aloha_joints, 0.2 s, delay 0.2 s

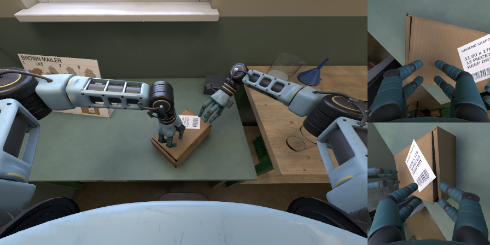R joints 74 35 -89 69 -55 84 -101, 468 -104 116, -44 55 -71, 44 -56 -70, 39, tips 18 -28 131, 19 28 131, -19 28 131, -19 -28 131. L joints 90 31 -102 116 -91 75 52, 356 39 126, -8 -9 -99, 84 -54 -2, 22, tips 18 19 131, 19 -19 131, -19 -19 131, -19 19 132. Torso joints 723. Base. Head 0 57. Camera 124 -1 609, 54 0 -84, 0 -100 0
[1.566, 0.545, -1.776, 2.031, -1.584, 1.307, 0.907, 0.20, 0.018, 0.019, 0.131, 0.019, -0.019, 0.131, -0.019, -0.019, 0.131, -0.019, 0.019, 0.132, 1.290, 0.608, -1.556, 1.196, -0.953, 1.460, -1.767, 0.35, 0.018, -0.028, 0.131, 0.019, 0.028, 0.131, -0.019, 0.028, 0.131, -0.019, -0.028, 0.131, 0.723, 0.000, 0.000, 0.000, -0.001, 0.998]

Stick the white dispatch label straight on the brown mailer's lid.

[1.566, 0.544, -1.776, 2.028, -1.584, 1.308, 0.906, 0.21, 0.019, 0.020, 0.131, 0.019, -0.020, 0.132, -0.019, -0.019, 0.131, -0.019, 0.019, 0.132, 1.266, 0.733, -1.538, 1.401, -0.954, 1.327, -1.675, 0.35, 0.018, -0.028, 0.131, 0.019, 0.028, 0.131, -0.019, 0.027, 0.131, -0.019, -0.027, 0.131, 0.723, 0.000, 0.000, 0.000, 0.000, 0.998]
